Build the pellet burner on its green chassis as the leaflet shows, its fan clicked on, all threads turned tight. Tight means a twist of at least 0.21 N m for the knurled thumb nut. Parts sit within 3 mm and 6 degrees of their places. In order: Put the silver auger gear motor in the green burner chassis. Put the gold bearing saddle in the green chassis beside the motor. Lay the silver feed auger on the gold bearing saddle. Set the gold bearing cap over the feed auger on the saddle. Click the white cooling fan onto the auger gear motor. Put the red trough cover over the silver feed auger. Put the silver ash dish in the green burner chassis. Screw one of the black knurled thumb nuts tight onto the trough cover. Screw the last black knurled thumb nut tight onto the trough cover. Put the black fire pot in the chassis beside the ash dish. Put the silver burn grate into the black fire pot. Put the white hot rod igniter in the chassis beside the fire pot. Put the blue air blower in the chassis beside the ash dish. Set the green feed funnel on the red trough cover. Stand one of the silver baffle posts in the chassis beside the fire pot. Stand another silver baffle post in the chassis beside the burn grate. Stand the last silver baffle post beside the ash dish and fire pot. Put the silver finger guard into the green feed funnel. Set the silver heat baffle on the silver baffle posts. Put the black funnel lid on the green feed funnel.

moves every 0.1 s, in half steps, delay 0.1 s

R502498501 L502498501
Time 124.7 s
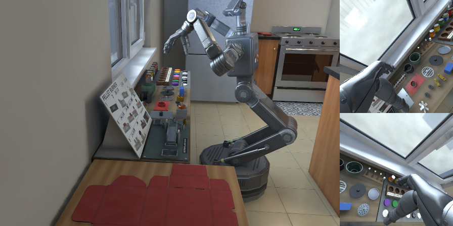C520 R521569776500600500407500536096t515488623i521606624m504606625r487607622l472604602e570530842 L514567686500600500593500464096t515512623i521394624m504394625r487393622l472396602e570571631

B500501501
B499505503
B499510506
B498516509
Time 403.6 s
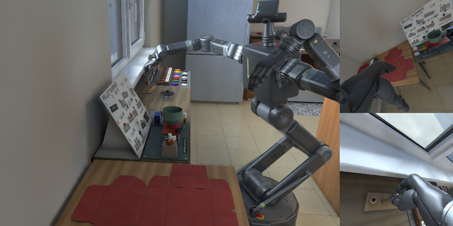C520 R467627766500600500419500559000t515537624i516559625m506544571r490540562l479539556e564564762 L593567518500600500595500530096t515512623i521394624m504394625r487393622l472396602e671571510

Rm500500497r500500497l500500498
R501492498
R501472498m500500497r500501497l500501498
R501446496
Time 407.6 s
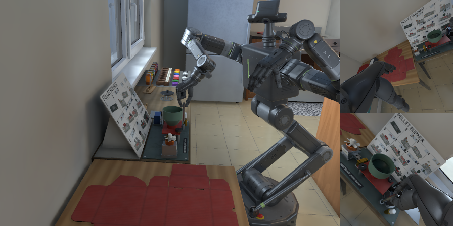C520 R523617601500600500402500479000t516537625i516559625m506545562r490543556l478542551e533545681 L592567518500600500595500530096t515512623i521394624m504394625r487393622l472396602e671571510

hold
hold
hold
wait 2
R500496506
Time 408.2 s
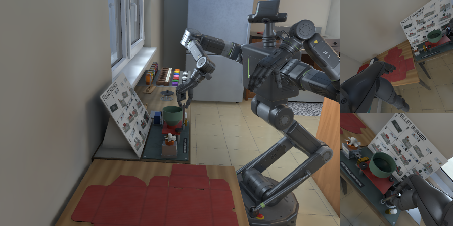C520 R523618601501600500402501479000t516537625i516559625m506545562r490543556l478542551e532547681 L592567518500600500595500530096t515512623i521394624m504394625r487393622l472396602e671571510

Re503490500
R500496506
hold
Rt500511496
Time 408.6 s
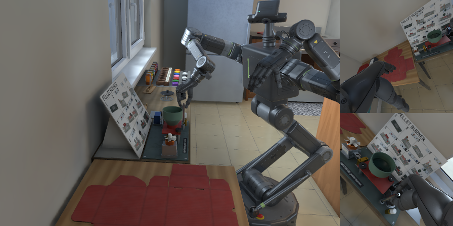C520 R523617601500600500402500479000t516537625i516559625m506545562r490543556l478542551e533545682 L592567518500600500595500530096t515512623i521394624m504394625r487393622l472396602e671571510

hold
R500500503
R502506504499500502500
R502512504
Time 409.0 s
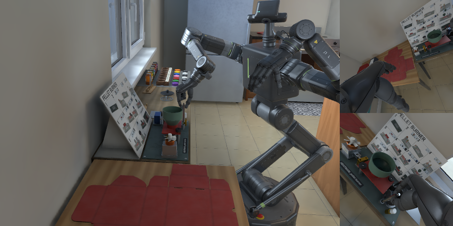C520 R523618601500600500402500479000t516537624i516559625m506545562r490543556l478542551e533545682 L592567518500600500595500530096t515512623i521394624m504394625r487393622l472396602e671571510

R503514503500500503500
R502512501
R502508501
R500506503
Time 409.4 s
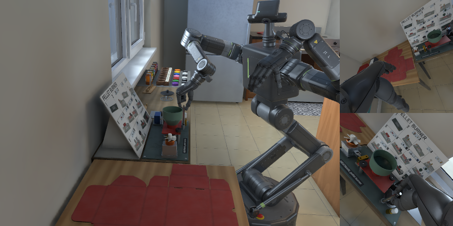C520 R523621601499600500402499479000t516537624i516559625m506545562r490543556l478542551e532547681 L592567518500600500595500530096t515512623i521394624m504394625r487393622l472396602e671571510

R500504503
R500502503
hold
hold
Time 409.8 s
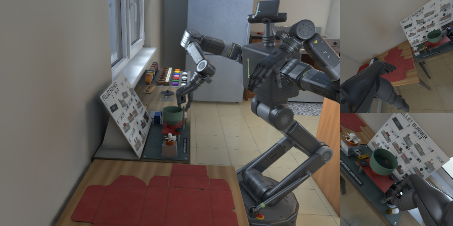C520 R523622601499600500402499479000t516537624i516559625m506545562r490543556l478542551e532548681 L592567518500600500595500530096t515512623i521394624m504394625r487393622l472396602e671571510

R502498501
R502502501
R502504501
R502506504497500500500
R502506504
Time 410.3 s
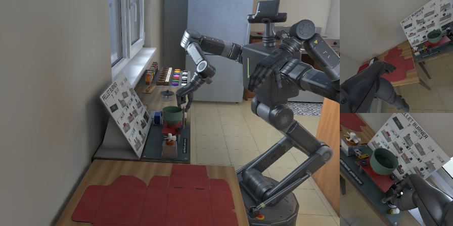C520 R523623601499600500402499479000t516537624i516559625m506545562r490543556l478542551e532548681 L592567518500600500595500530096t515512623i521394624m504394625r487393622l472396602e671571510

R500508503
R502508501500500500500
R502508501
R502508501
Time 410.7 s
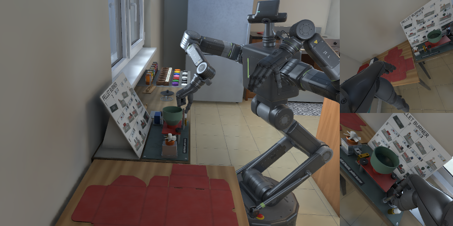C520 R523625601499600499402499479000t516537624i516559625m506545562r490543556l478542551e532550681 L592567518500600500595500530096t515512623i521394624m504394625r487393622l472396602e671571510

R502508501
R502508501
R500508503
R500506503
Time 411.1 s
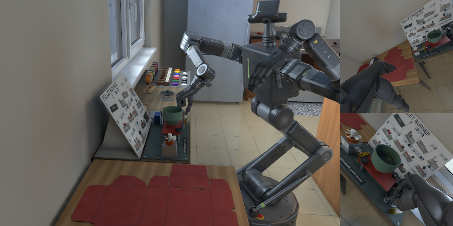C520 R523627601499600499402499479000t515537624i516559625m506545562r490543556l478542551e532551680 L592567518500600500595500530096t515512623i521394624m504394625r487393622l472396602e671571510

R500504503
Rt502510497i501488496
hold
R500498503
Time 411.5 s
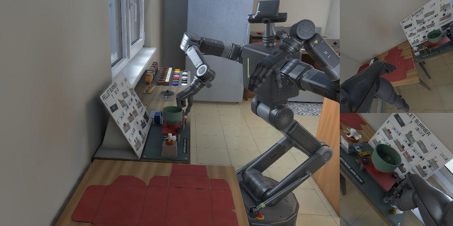C520 R523627601499600499402499479000t515537624i516558625m506545562r490543556l478542551e531552680 L593567518500600500595500530096t515512623i521394624m504394625r487393622l472396602e671571510

hold
hold
hold
hold
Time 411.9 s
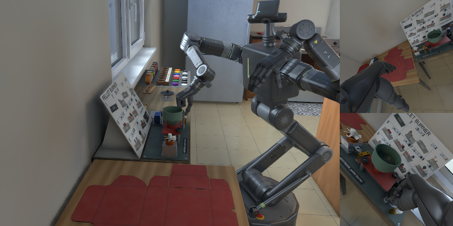C520 R523627601499600499402499479000t516537624i516558625m506545562r490543556l478542551e531551680 L592567518500600500595500530096t515512623i521394624m504394625r487393622l472396602e671571510

hold
R502500501t501507498i501492498
Rt500502500i500498500
Rt500499500i500501500
R500496503t500499500
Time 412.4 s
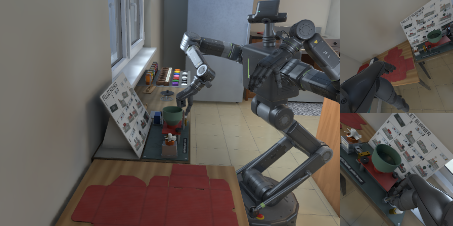C520 R523627601499600499402499479001t516536625i516559626m506545562r490543556l478542551e531552680 L593567518500600500595500530096t515512623i521394624m504394625r487393622l472396602e671571510

R500476503t500498499i500502499
R499450507t500498500i499502500
R492426528t500494500i499506500m500500502r500499502l500499501
R485418555i500504500m500499507r501497503l501497503
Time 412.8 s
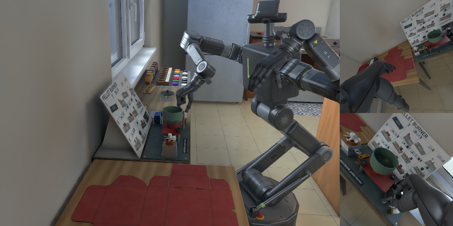C520 R523621602499600499402499479005t516533624i515561625m506545562r490543556l478542551e532549681 L592567518500600500595500530096t515512623i521394624m504394625r487393622l472396602e671571510

R472438594i500503500m500499505r500498506l501498505e505464599
R463466624500502500500m500499507r500499504e509478628
R456488644m500500505l500500502e517492643
R455496646m500500505r500500502l500500502
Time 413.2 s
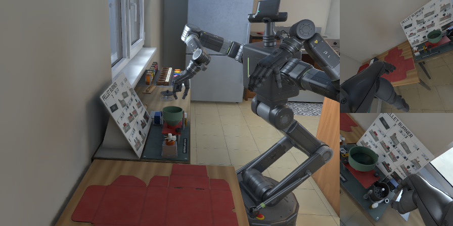C520 R516611625499600499402498480011t516529625i515566625m507543571r490540562l479539556e534543707 L592567518500600500595500530096t515512623i521394624m504394625r487393622l472396602e671571510

R456498644501500498500
R455496643r500500502e550524642
R456498644501502498500r500500502l501500502e560528633
R458498642m500500501r500500502e569532622
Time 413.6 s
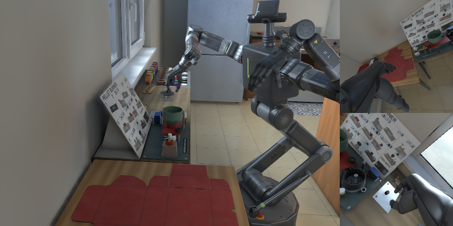C520 R507611653499600499402499480011t516529625i515566625m507543573r490540564l479539558e543547736 L593567518500600500595500530096t515512623i521394624m504394625r487393622l472396602e671571510

R456500644r500500502l500500502e579536617
R455498643500502500500l500500501
R455500643
R455500643502502501500
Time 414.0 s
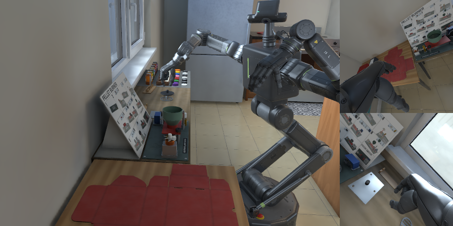C520 R499611681500600499402500481011t516529625i515566625m507543574r490540566l479539560e559556757 L593567518500600500595500530096t515512623i521394624m504394625r487393622l472396602e671571510

R456500641502502501500
R456498641
R456498641501502498500
R455500643
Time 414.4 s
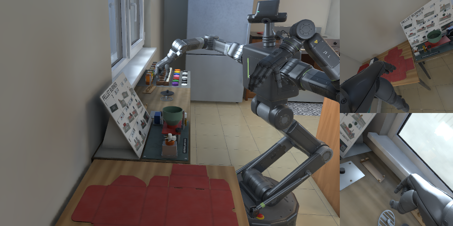C520 R491611705500600499402499482011t516529625i515566625m507543574r490540566l479539560e570562765 L593567518500600500595500530096t515512623i521394624m504394625r487393622l472396602e671571510

R455500643
R455500643502502501500
R456498641
R456498641
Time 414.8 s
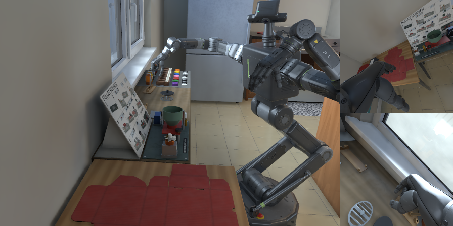C520 R482611734500600499401500484011t516529625i515566625m507543574r490540566l479539560e578567769 L593567518500600500595500530096t515512623i521394624m504394625r487393622l472396602e671571510

R456498641
R455500640e472482487 Le498500499
R457504631501502498500e459478481
R460508621e450478473
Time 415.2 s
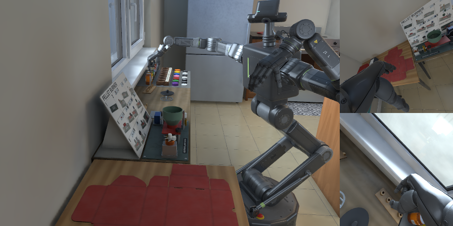C520 R474611761500600499401500484011t516529625i515566625m507543574r490540566l479539560e576566768 L593566518500600500595500530096t515512623i521394624m504394625r487393622l472396602e671571510

R473524587e455490475
R482532555503500503500
R492526525
hold
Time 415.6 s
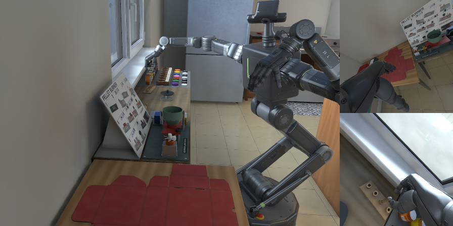C520 R469617778500600500401500484011t516529625i515566625m507543574r490540566l479539560e566564763 L592567518500600500595500530096t515512623i521394624m504394625r487393622l472396602e670572510

R500500500
hold
hold
hold
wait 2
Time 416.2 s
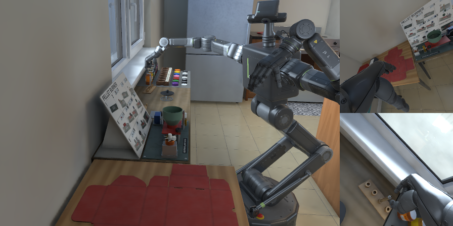C520 R469617778500600500401500484011t516529625i515566625m507543574r490540566l479539560e566564763 L593566518500600500595500530096t515512623i521394624m504394625r487393622l472396602e670572510

R501498496
R502498494
R501498496
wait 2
R500508497
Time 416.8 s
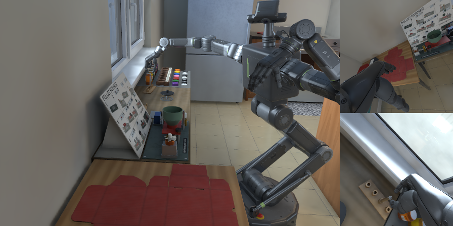C520 R469617777500600500401500484011t516529625i515566625m507543574r490540566l479539560e567564763 L593567518500600500595500530096t515512623i521394624m504394625r487393622l472396602e670572510

R498518496
R498530496498500499500
R498536499
R498534499
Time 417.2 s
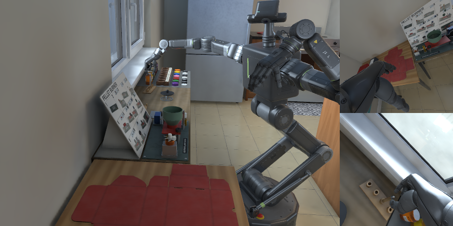C520 R469621777500600500401500485011t516529625i515566625m507543574r490540566l479539560e566565763 L593567518500600500595500530096t515512623i521394624m504394625r487393622l472396602e670572510

R500526500
R500514500
hold
hold
